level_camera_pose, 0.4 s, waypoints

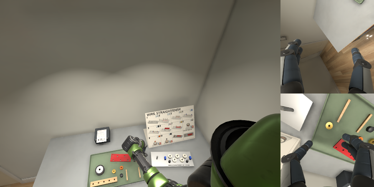R -6 947 458, 1 100 0, -75 0 -66, 77, tips 0 -48 146, 12 47 147, -12 45 145. L -427 734 90, -48 67 56, 44 74 -51, 126, tips 0 75 145, 12 -74 147, -12 -74 147. Base. Camera 1838, 0 63 77, 100 0 0
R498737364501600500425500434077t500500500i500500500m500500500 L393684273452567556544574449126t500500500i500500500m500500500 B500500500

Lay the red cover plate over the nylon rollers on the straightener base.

R476738367500600500469500405054t500512488i500488488m500489488
